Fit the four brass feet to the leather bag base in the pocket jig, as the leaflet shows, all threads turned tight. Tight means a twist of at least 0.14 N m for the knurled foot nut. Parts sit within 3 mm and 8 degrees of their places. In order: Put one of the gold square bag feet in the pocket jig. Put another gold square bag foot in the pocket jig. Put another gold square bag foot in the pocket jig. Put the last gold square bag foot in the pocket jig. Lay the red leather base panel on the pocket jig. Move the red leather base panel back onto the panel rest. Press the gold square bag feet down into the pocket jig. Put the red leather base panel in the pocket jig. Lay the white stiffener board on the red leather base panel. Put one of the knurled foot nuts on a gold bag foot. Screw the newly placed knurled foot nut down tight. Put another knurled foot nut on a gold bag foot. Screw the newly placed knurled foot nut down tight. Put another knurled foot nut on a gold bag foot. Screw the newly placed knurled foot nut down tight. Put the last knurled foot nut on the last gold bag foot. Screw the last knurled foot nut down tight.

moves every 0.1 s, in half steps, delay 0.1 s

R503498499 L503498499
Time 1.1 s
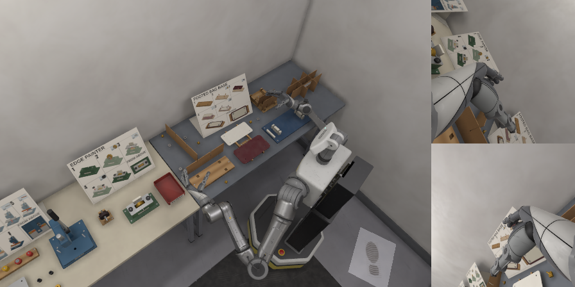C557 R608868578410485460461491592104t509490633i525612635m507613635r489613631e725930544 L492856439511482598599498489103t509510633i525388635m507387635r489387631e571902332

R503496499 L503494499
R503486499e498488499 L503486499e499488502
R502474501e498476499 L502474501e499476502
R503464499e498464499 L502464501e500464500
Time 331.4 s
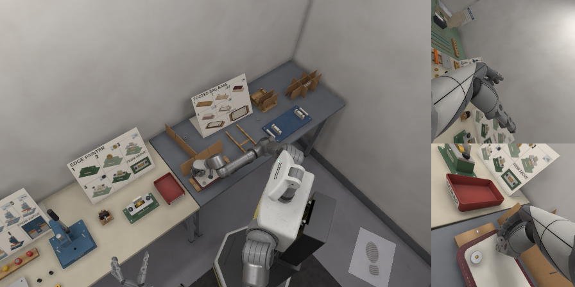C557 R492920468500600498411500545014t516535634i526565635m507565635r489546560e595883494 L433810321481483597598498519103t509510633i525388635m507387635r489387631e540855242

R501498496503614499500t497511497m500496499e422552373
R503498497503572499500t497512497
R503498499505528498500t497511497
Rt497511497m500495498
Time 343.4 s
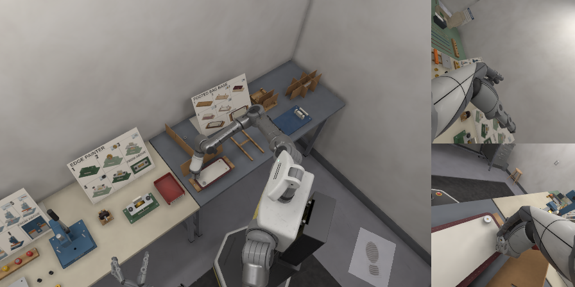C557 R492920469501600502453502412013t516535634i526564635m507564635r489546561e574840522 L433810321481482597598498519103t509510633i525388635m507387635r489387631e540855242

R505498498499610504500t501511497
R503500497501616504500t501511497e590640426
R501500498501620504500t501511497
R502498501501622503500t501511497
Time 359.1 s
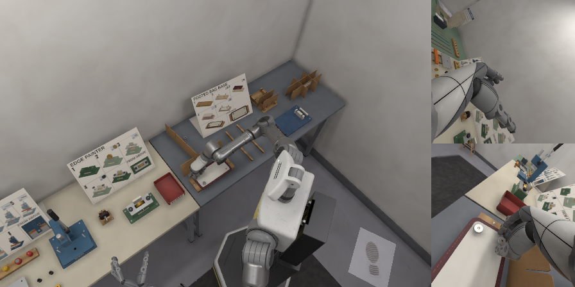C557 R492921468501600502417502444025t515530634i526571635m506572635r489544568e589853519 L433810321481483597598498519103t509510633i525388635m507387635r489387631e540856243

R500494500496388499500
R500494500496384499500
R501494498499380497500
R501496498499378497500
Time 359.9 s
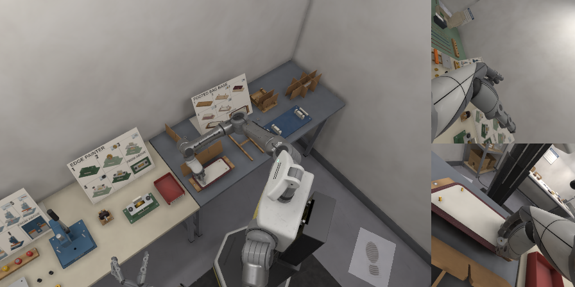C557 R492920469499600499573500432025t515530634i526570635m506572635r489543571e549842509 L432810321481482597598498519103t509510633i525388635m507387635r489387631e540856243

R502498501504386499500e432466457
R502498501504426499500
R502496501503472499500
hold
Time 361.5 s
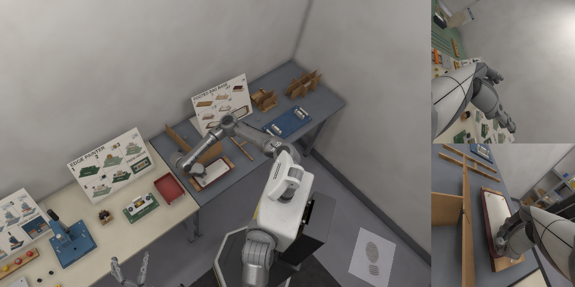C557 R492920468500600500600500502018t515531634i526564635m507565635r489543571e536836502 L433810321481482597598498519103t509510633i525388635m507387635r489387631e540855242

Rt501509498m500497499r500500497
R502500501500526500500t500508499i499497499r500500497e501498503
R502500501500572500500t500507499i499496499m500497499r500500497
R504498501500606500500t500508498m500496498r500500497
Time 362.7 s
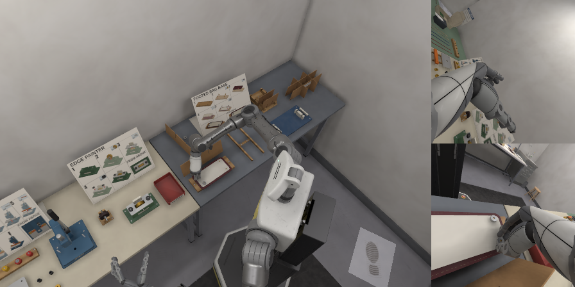C557 R492920469501600502483502401014t516534634i526564635m507565635r489545561e568837521 L433810321481482597598498519103t509510633i525388635m507387635r489387631e540855242

R503500497497602503500t500509498e607588491
R503500497499604504500t500509498e608622464
R504500499501610504500t500510497
R503500499501616504500t500510497
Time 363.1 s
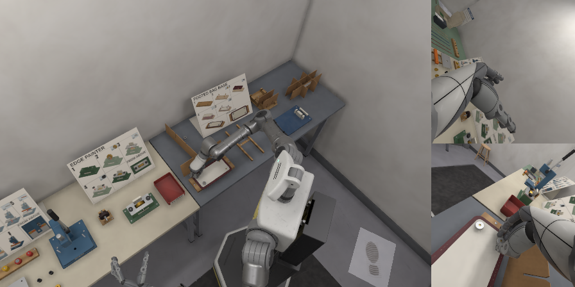C557 R492920468502600500420501440014t516534634i525563635m506564635r489547560e589851519 L433810321481483597598498519103t509510633i525388635m507387635r489387631e540855242

R503500499501620503500t500510497
R501498498503622503500t499510497
R501500498504622501500t499509497
R503500499504622501500t499510497
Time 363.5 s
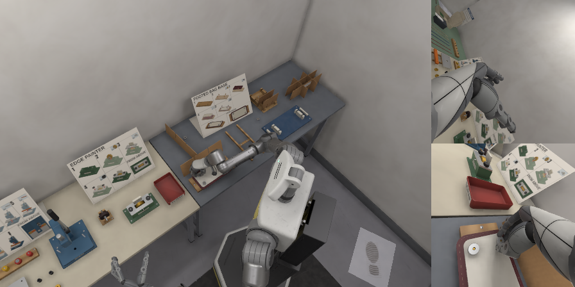C557 R492920468500600498402501521014t516534634i525564635m506565635r489547560e598879498 L433809321481483597598498519103t509510633i525388635m507387635r489387631e540855242

R503498499503622499500t499510497e433572360
R503498499503618499500t499510497
R503498499504580499500t499510497i499496499
R503498499505536498500t499510497
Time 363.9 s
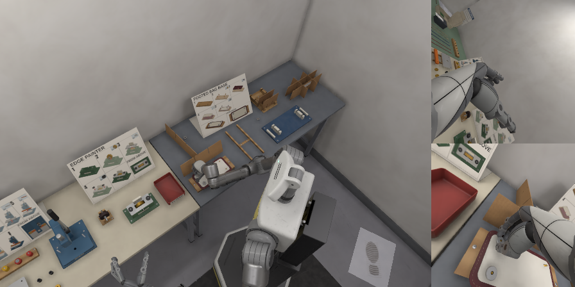C557 R492920469499600498454501589013t516534634i526564635m506564635r489547560e586895470 L432810321481482597598498519103t509510633i525388635m507387635r489387631e540855243

Rt498509498m500494497
Rt498507498i500497499m500495497
Rt498504499i500498499m500496498
R503498499500502500500t499502500i500499500m500499500
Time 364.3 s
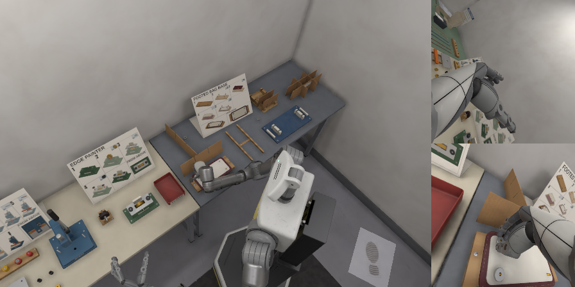C557 R492920468500600500468500595013t516535634i526564635m506564635r489547560e582896465 L433810321481483597598498519103t509510633i525388635m507387635r489387631e540856243

Rt500500499i499500500m500500501
R502498501500470500500t500499500i499501500m500501500e518492538
R501498503500424500500
R503498503499398502500t500499500i500501500m500501499
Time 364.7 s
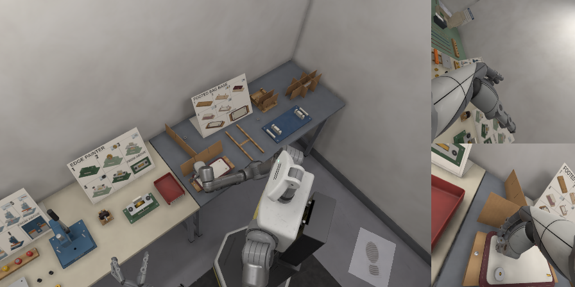C557 R492920468500600500461500592016t516534634i526565635m506566636r489547560e583896467 L432810321481482597598498519103t509510633i525388635m507387635r489387631e540856243

R506496502499390502500t500498500i500503500m500502500e563442624
R504498501497390501500t500498499m500503500
R502498501497390501500t500498500i500502500
R502498501497390501500i500503500m500503500r500498504
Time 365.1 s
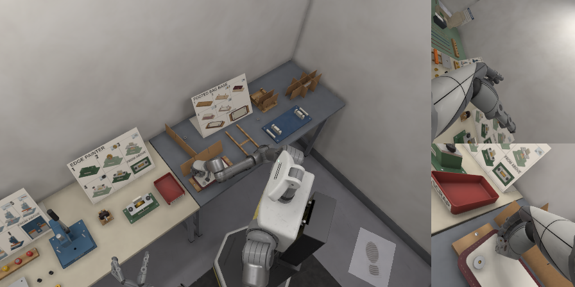C557 R492920468501600501408500539020t515531634i525567635m506568635r489547560e596885491 L433809321481482597598498519103t509510633i525388635m507387635r489387631e540856243

R504496501496388501500r500499505
R504498501496390501500r500499506
R503496503496390501500r500499506
R502496505496394501500
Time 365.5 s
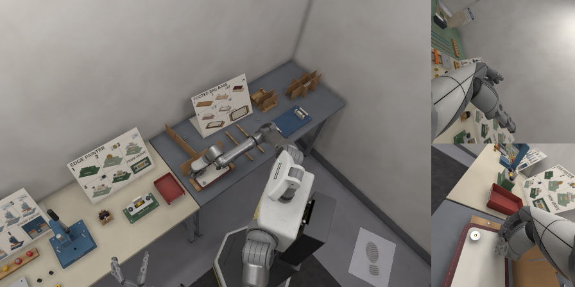C557 R492920468501600502405501469024t515530634i525570635m506571635r489546564e594862514 L433810321481482597598498519103t509510633i525388635m507387635r489387631e540856243

R502498507496398499500m501500500r500498504
R501496503496426499500
R502496501496466499500i500501501
hold
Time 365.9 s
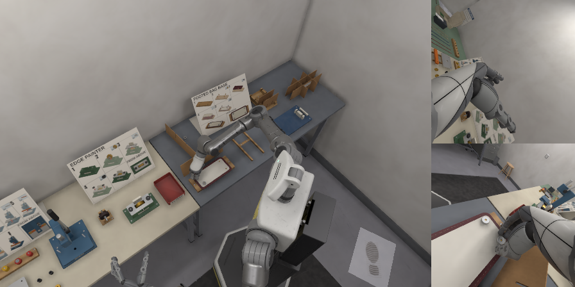C557 R492921468499600501455501411024t515530634i525570635m507571635r489543571e578841522 L432810321481482597598498519103t509510633i525388635m507387635r489387631e540856243

hold
Rt500499500i500498499
Rt500503500i500495499m500496500
Ri500494500m500495500
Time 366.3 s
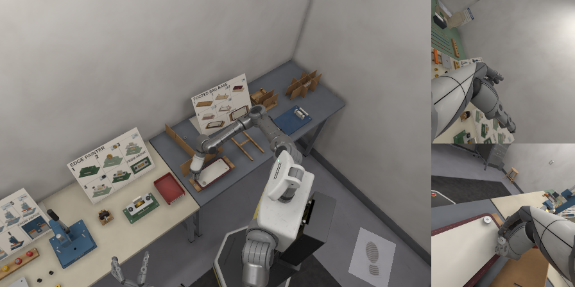C557 R492920469500600500458500409025t515530634i525571636m507571635r489543571e577841522 L433809321481482597598498519103t509510633i525388635m507387635r489387631e540856242

Ri500496500m500495500
Rt500503500i500496500m500495500
Ri500495500m500499500
Rt500499500
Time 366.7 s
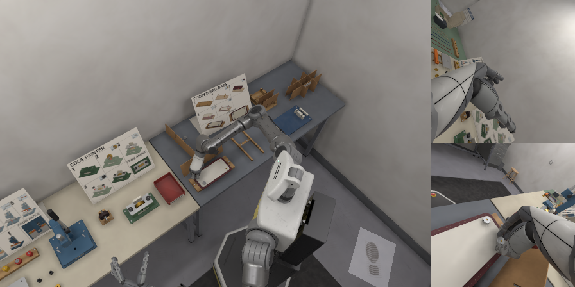C557 R492920468500600500458500409016t516533634i525565635m507566636r489543571e577841522 L433810321481482597598498519103t509510633i525388635m507387635r489387631e540855242

Rt500506499i499498499m499495498
Rt501516495i499494497m499490496r500500497
Rt502520493i498492496m499489495
Rt501518494r500500497
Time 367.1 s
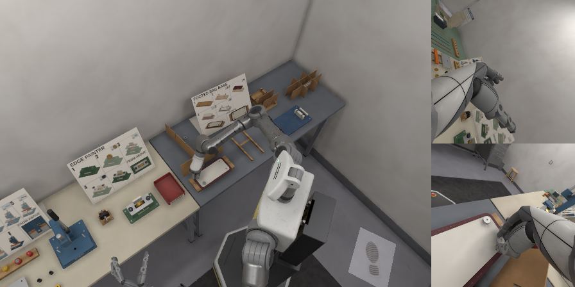C557 R492920468500600500458500409013t516535634i526563635m506564635r489543569e577841522 L433810321481482597598498519103t509510633i525388635m507387635r489387631e540856242

R502498501500522500500t501518494i498491497m500490496r500500497
R502498501500552500500t501518494r500500497
R503498499499570502500t501519494r500500497
R504498499499574502500t501521492i498489496m499489495r500501497e565568483
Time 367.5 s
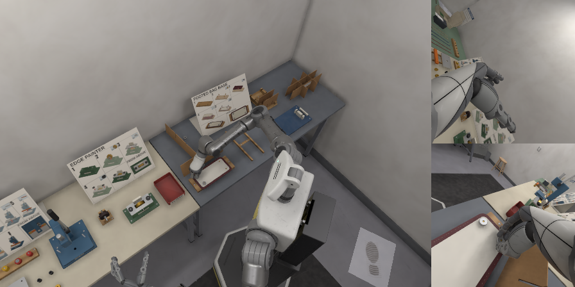C557 R492920469501600500437500422012t516535633i525563635m507564635r489543565e581842522 L432810321481482597598498519103t509510633i525388635m507387635r489387631e540855242

R503498499499574502500t502524491i498487495m499487494r500501497
R503500499501576503500t502526490m499486494r500501497
R501500498501576503500t502525490r500501498
R501498498501576503500t502525490i497487495
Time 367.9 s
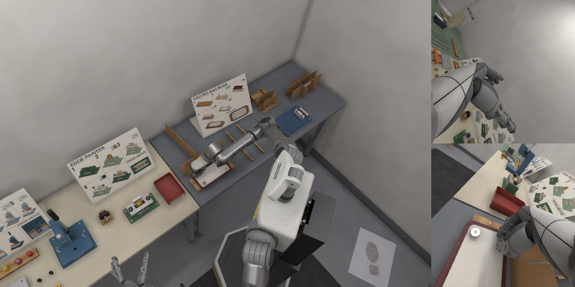C557 R492920469500600499406500466011t516536633i526563635m506563635r489544562e593858516 L433810321481483597598498519103t509510633i525388635m507387635r489387631e540856242

R503498499502578501500t502526490m500488494r500502499
R503498499502578501500t502525490
R501500498502576501500t502525490
R501500498502576501500t501525490
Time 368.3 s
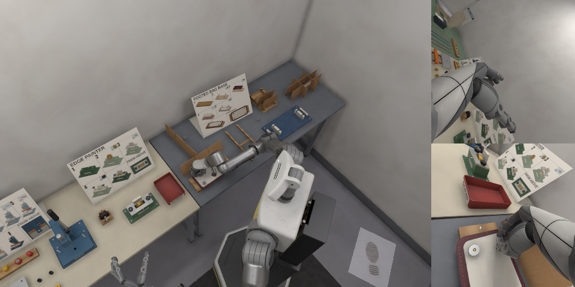C557 R492920469500600499401500515011t516536633i526563635m507563635r489546560e598876502 L433810321481483597598498519103t509510633i525388635m507387635r489387631e540856242

R503498499502576501500t501525490
R503498499503576499500t501525490e461550417
R500500500501576498500t501525490
R500500500501574498500t501525490m499487494
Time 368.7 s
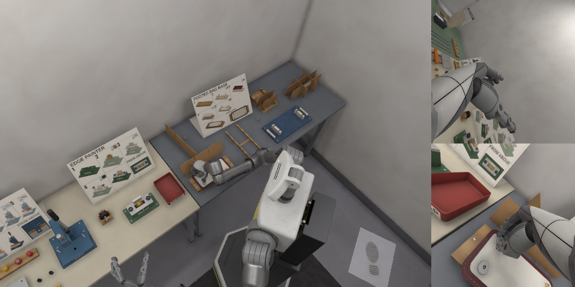C557 R492920468499600499428500569011t516536633i526563635m507564635r489547560e593889484 L432810321481482597598498519103t509510633i525388635m507387635r489387631e540856243

R503498499503554499500t501525490
R503498499503526499500t501525490
Rt501525490
Rt501524491m500486493
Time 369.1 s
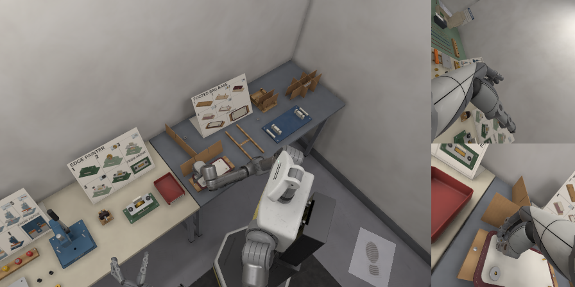C557 R492920468500600499453500588011t516536633i526562635m506564636r489547560e585894472 L432810321481482597598498519103t509510633i525388635m507387635r489387631e540856243

Rt501522492i497488495m500487494
Rt500510497i498495498m500494497
Rt500500499i499500500m499500500
Rt500499500i500501500m499500500
Rm499500500
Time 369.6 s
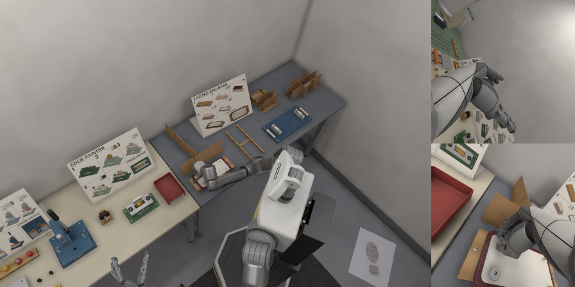C557 R492920468500600500453500588013t516535633i526564635m507565636r489547560e585894472 L432810321481482597598498519103t509510633i525388635m507387635r489387631e540856243

Rt500499500i500501500m500500499
Rt500499500i500501500m500502500
Rt499495500i500506500m500506500r500499502
Ri499507499m501507499r500498505
Ri499507499m501504499r500497507
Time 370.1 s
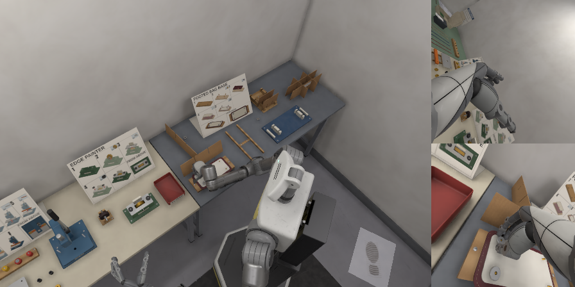C557 R492920468500600500453500588019t516532633i527567635m506569636r489546561e585894472 L433810321481482597598498519103t509510633i525388635m507387635r489387631e540856243

Rt500500501i499502500m501501500r500498507
Rt500500501r500499505
Rm500499500r500500503
Rr500500502
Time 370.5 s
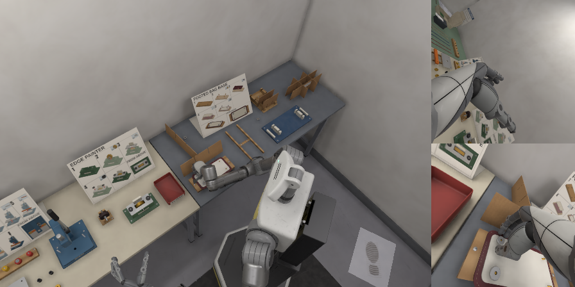C557 R492920468500600500453500588027t515530634i525572635m507573636r489543569e585895472 L433810321481482597598498519103t509510633i525388635m507387635r489387631e540856243

hold
Rt500501500
R501498503500502500500i500499500m500499500
R501496503500504500500
R502496501499482502500e510490527
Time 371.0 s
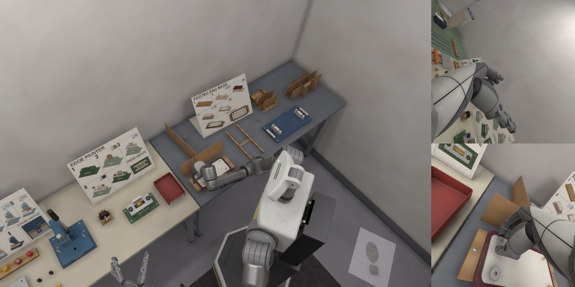C557 R492920468500600500454500589026t515530634i525572635m507572635r489543571e585895472 L433810321481482597598498519103t509510633i525388635m507387635r489387631e540856243

R502498501499446502500
R503500503500424500500
R506500502500418500500e544452592
R504500501499418502500
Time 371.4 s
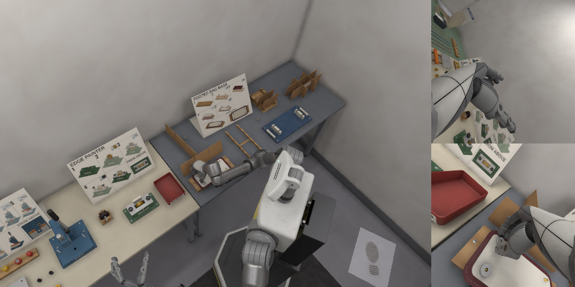C557 R492920468500600501423500564025t515530634i525571635m507571635r489543571e590890482 L433810321481482597598498519103t509510633i525388635m507387635r489387631e540856243

R502500501497418501500
R502498501497440501500
R504498501
R504500499497494501500
